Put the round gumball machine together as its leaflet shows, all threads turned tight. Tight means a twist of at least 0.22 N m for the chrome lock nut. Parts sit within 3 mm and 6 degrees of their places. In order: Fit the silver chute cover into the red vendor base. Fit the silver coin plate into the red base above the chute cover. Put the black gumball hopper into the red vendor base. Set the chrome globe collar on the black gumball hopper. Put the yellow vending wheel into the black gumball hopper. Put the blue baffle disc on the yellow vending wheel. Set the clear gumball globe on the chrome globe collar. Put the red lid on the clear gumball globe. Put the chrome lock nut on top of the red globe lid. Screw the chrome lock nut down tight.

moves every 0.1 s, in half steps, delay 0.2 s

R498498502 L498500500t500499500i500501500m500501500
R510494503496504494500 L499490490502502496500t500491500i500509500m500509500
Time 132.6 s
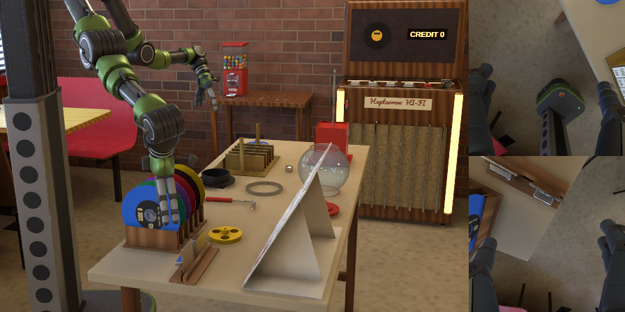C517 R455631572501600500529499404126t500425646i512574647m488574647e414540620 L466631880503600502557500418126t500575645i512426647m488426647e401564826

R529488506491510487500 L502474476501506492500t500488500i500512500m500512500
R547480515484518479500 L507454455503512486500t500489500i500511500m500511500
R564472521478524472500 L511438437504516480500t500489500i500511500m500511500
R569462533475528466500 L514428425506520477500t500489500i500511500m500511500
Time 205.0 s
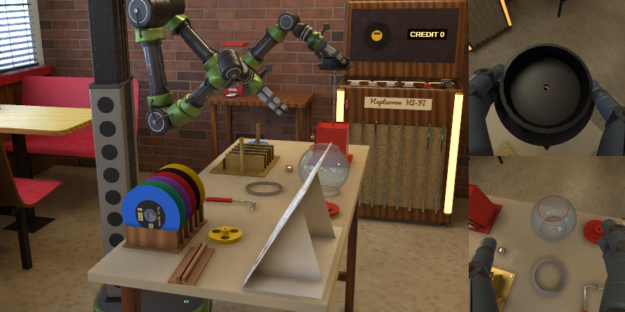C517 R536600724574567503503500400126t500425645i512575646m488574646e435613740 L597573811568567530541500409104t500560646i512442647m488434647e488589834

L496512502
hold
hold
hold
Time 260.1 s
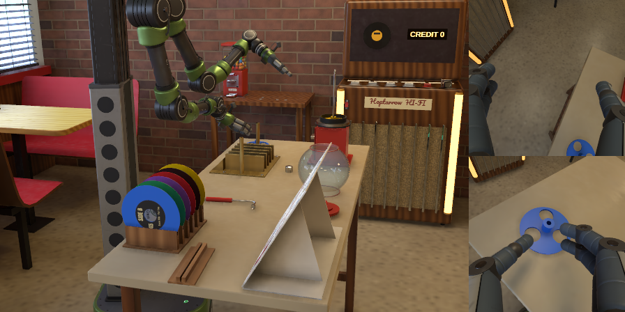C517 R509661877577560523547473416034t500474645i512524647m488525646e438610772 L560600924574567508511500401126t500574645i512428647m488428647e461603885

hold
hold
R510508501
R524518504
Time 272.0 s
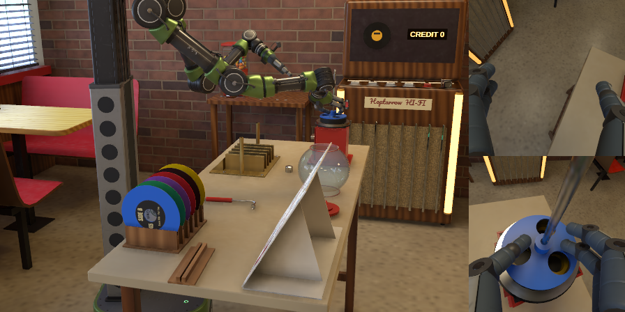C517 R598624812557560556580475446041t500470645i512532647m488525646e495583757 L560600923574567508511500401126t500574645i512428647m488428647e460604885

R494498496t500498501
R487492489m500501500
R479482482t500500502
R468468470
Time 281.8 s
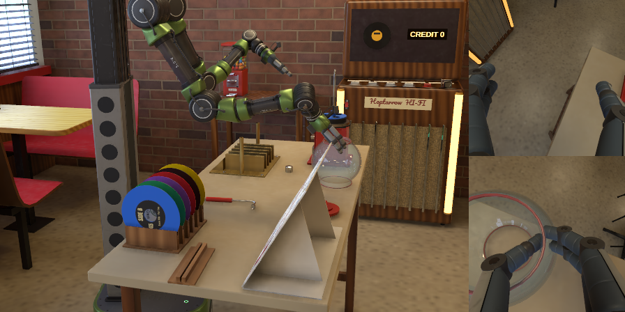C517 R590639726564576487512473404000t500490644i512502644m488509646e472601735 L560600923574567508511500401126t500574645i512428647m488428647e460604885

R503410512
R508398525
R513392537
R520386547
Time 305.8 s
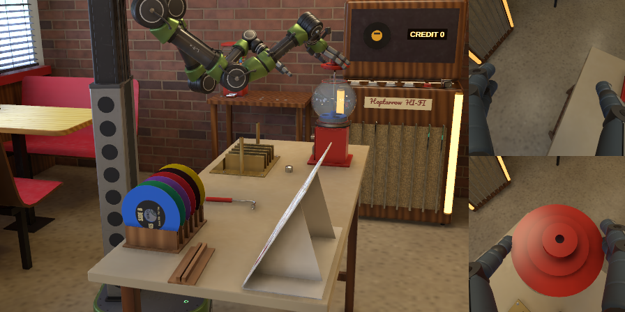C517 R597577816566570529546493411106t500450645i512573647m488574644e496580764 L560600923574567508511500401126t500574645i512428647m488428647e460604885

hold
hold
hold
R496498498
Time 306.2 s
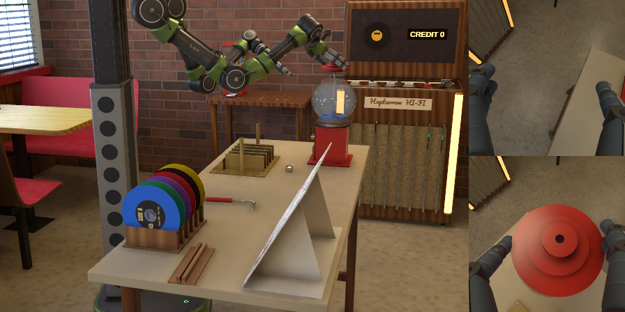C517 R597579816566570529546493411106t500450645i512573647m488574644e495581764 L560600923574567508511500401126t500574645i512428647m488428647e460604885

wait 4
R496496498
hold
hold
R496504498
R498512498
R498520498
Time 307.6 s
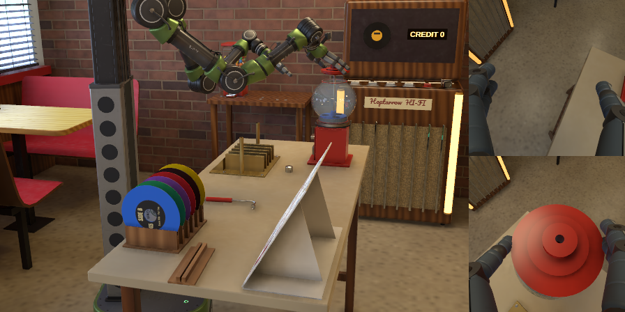C517 R597583816566570529546493411106t500450645i512573647m488574644e494582764 L560600923574567508511500401126t500574645i512428647m488428647e460604885

R496532498
R496528498
R496524498
hold
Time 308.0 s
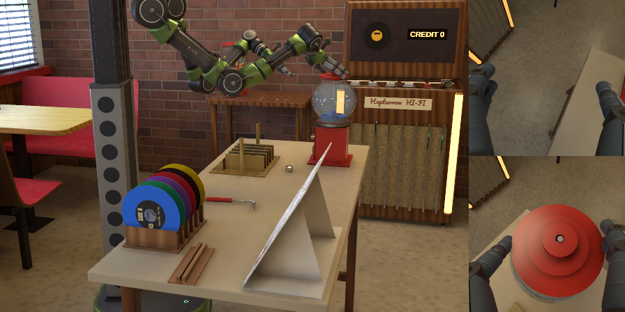C517 R597588816566570529546493411106t500450645i512573647m488574644e493584764 L560600923574567508511500401126t500574645i512428647m488428647e460604885

hold
hold
hold
R498498496t500498500m500489503
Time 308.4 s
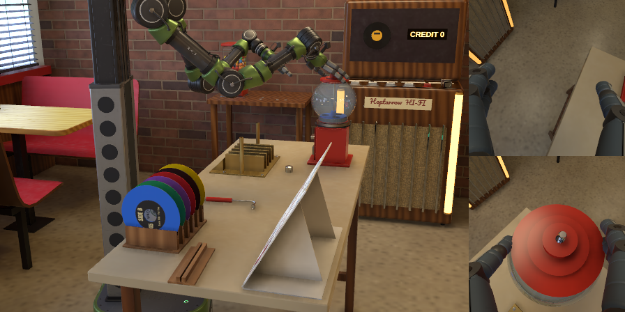C517 R597591816566570529546493411106t500451645i512573647m488574644e491585763 L560600923574567508511500401126t500574645i512428647m488428647e460604885

Rt500499500m500496501
Ri500501500m500501500
Rt500499500i500503499m500503500
Rt500498500i500504498m500504500
R496498498t500497500i500505497m500504500
Rt500484500i500510493m500506497
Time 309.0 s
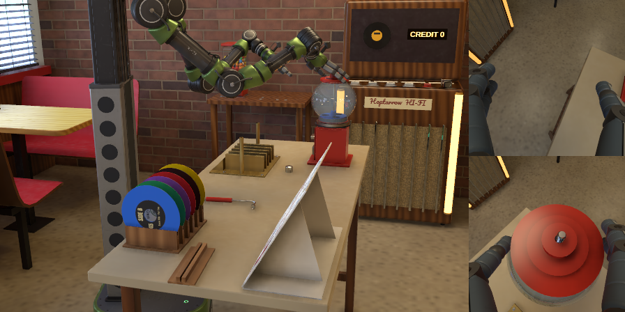C517 R597591816566570529546493411111t500448645i512575646m488576644e492585763 L560600923574567508511500401126t500574645i512428647m488428647e460604885

Rt500484501i500507496m500501500
Ri500503499m500497502
Rt500491500i500497502m500494504
Ri500494503m500492503
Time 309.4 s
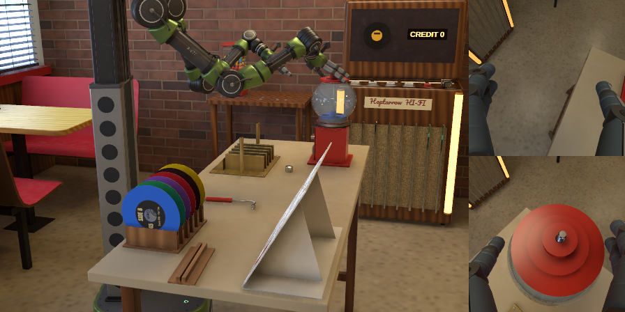C517 R597591816566570529546493411126t500433646i512583641m488581643e491585763 L560600923574567508511500401126t500574645i512428647m488428647e460604885

Ri500493503m500494502
Ri500493503m500495501
Ri500493503m500495502
Rm500495502
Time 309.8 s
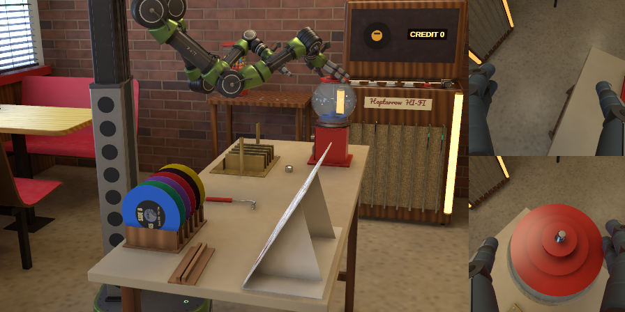C517 R597591816566570529546493411126t500427646i512578644m488575645e491585763 L560600923574567508511500401126t500574645i512428647m488428647e460604885

Rm500495502
Ri500499500m500494502
hold
R494494498m500493502
R486486495
R477476492
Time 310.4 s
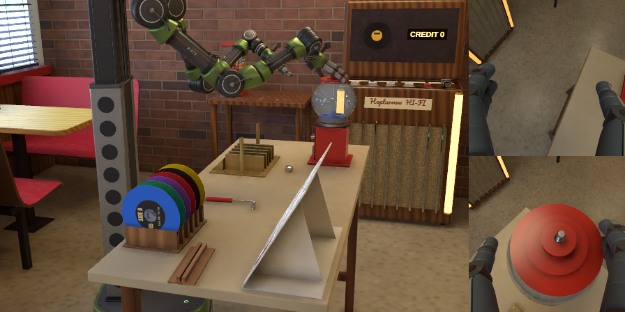C517 R597591816566570529546493411126t500426646i512572647m488574646e491585763 L560600923574567508511500401126t500574645i512428647m488428647e460604885

R463462487m500493503
R452450481
R448450480m500494502
R454454479m500501500
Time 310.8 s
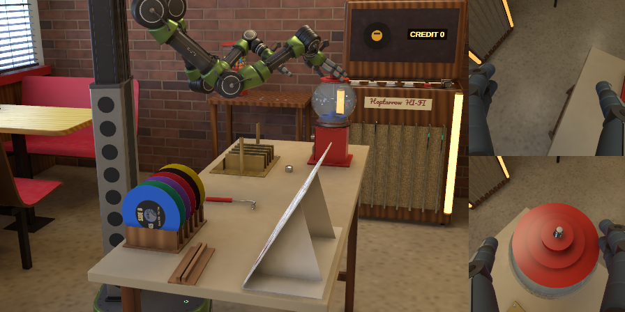C517 R595588815566570529546493411126t500426646i512572646m488572646e491586763 L560600923574567508511500401126t500574645i512428647m488428647e460604885

R469468484m500504498
hold
Rm500503499
hold
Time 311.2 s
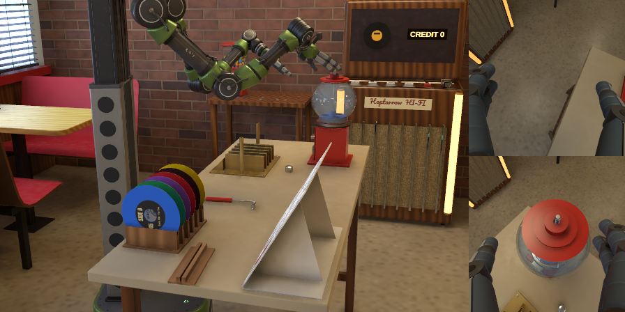C517 R588581812566569529546493411126t500426646i512572646m488569648e489588762 L560600923574567508511500401126t500574645i512428647m488428647e460604885

hold
R483506485498500502500t500504500i500495500m500496500
R468518472494502504500t500511500i500488500m500488500
R451532458492504507500t500511500i500488500
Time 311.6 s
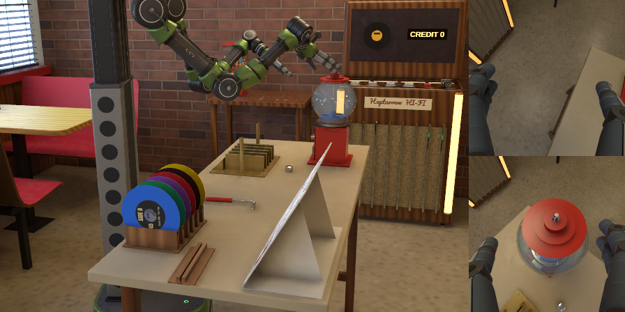C517 R587580812566570529546493411126t500427646i512572646m488572647e489588762 L560600923574567508511500401126t500574645i512428647m488428647e460604885

R442540452492506507500t500510500i500489500m500489500
R438552448492508507500t500510500i500489500m500489500
R438560450492508507500t500510500i500488500m500489500
R440568452494508506500t500510500i500488500m500489500
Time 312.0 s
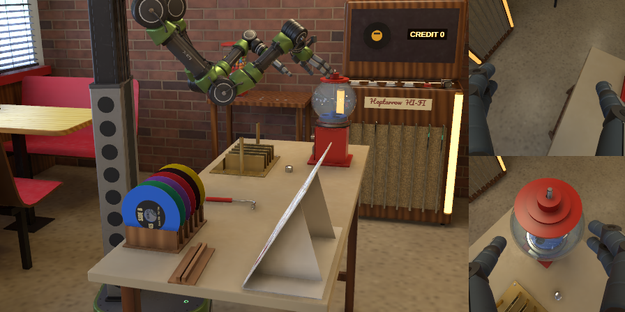C517 R581585806564572525544491411102t500439646i512558647m488558647e485592760 L560600923574567508511500401126t500574645i512428647m488428647e460604885

R443572456496506506500t500510500i500488500m500489500
R443580460498506506500t500510499i500488500m500489500
R445584462498506506500t500510500i500488500m500489500
R445590464501506508500t500511500i500488500m500488500
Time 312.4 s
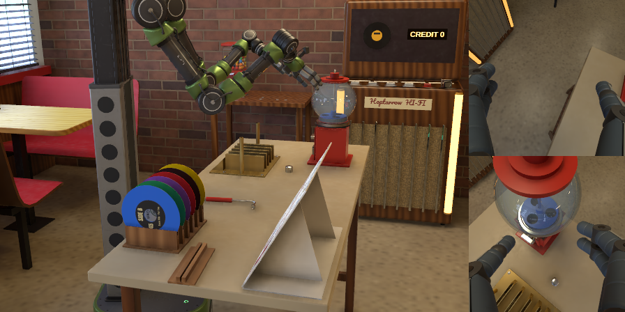C517 R572596799563575520541490409076t500451646i512544647m488545647e475600756 L560600923574567508511500401126t500574645i512428647m488428647e460604885

R447592466501506508500t500512500i500495500m500489500
R447594468501506510500t500511500i500495500m500495500
R450596470501506512500t500506500i500496500m500496500
R450596470501504514500t500502499i500498499
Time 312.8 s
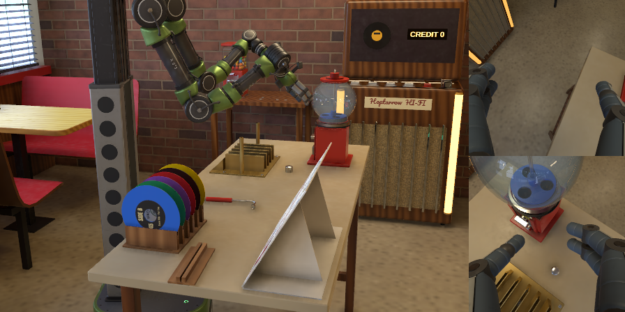C517 R564610793560578518538492408051t500464646i512533647m488532647e464606753 L560600923574567508511500401126t500574645i512428647m488428647e460603885

R452596470501504516500t500507498i500493499m500492499
R453598467501504518500t500501500i500499500m500498500
R453598467499506520500
R455598465498506522500m500502500
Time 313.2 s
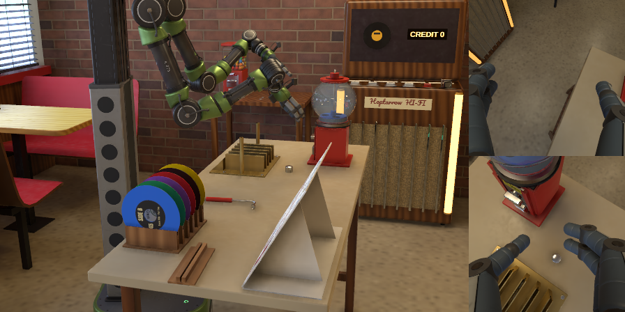C517 R556625789555582517537495407040t500471645i512528646m488528647e454610750 L560600923574567508511500401126t500574645i512428647m488428647e460603885

R457596463498506522500t500499500
R459596463496506524500
R459594463496504526500
R465584464496504524500
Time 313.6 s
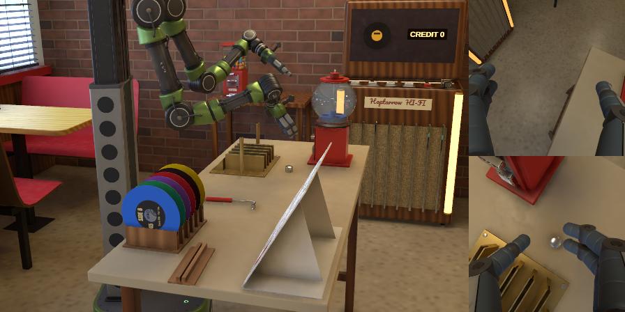C517 R550641783546588515534498406042t500470646i512529647m488528647e447612748 L560600923574567508511500401126t500574645i512428647m488428647e461603885

R472568470496504520500
R480544479497502514500
hold
R494508494
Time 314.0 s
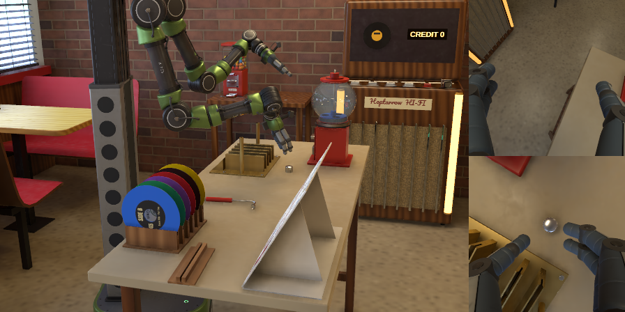C517 R545654778535593512532500405042t500470645i512529647m488529647e445612747 L560600923574567508511500401126t500574645i512428647m488428647e461603885

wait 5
R500500498
hold
hold
hold
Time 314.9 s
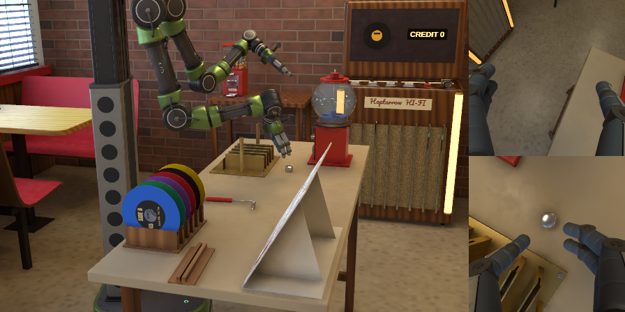C517 R544656777532594511532500405042t500470645i512529647m488529647e446612747 L560600923574567508511500401126t500574645i512428647m488428647e461603885

R504514500
R510530501
R514546503
R518556505
R518558505
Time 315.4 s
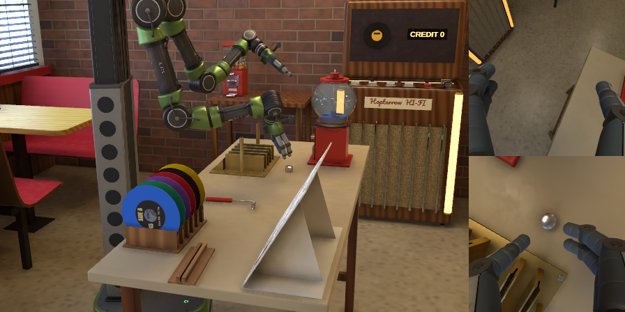C517 R545657777532594511532500405042t500470645i512529647m488529647e446612747 L560600923574567508511500401126t500574645i512428647m488428647e461603885

R518556505
R516550505
R512544505
R508530503
